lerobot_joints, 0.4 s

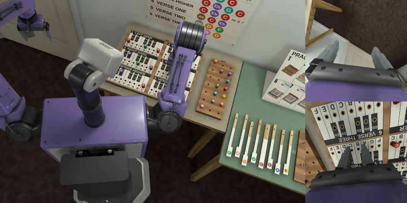R joints 141 13 -14 112 11 -42 16, 412 -355 79, -14 7 -99, 41 91 1, 29. L joints 151 25 16 97 -12 -74 40, 520 271 254, 0 0 -100, 0 100 0, 94. Torso joints 735. Base. Camera -269 -92 1290, 40 -11 -91, -8 -99 8
{"right_j1.pos": 140.5, "right_j2.pos": 13.0, "right_j3.pos": -13.6, "right_j4.pos": 111.6, "right_j5.pos": 11.2, "right_j6.pos": -42.1, "right_j7.pos": 16.1, "right_grip.pos": 31, "left_j1.pos": 151.4, "left_j2.pos": 24.6, "left_j3.pos": 16.0, "left_j4.pos": 96.7, "left_j5.pos": -12.0, "left_j6.pos": -74.3, "left_j7.pos": 40.3, "left_grip.pos": 100, "t1.pos": 735.3, "forward.pos": 0.0, "left.pos": 0.0, "turn_left.pos": 0.0}

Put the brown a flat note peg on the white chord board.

{"right_j1.pos": 138.2, "right_j2.pos": 23.4, "right_j3.pos": -21.7, "right_j4.pos": 99.2, "right_j5.pos": 7.9, "right_j6.pos": -45.9, "right_j7.pos": 8.1, "right_grip.pos": 31, "left_j1.pos": 151.3, "left_j2.pos": 24.6, "left_j3.pos": 16.0, "left_j4.pos": 96.7, "left_j5.pos": -12.0, "left_j6.pos": -74.4, "left_j7.pos": 40.3, "left_grip.pos": 100, "t1.pos": 735.3, "forward.pos": 0.0, "left.pos": 0.1, "turn_left.pos": 0.0}
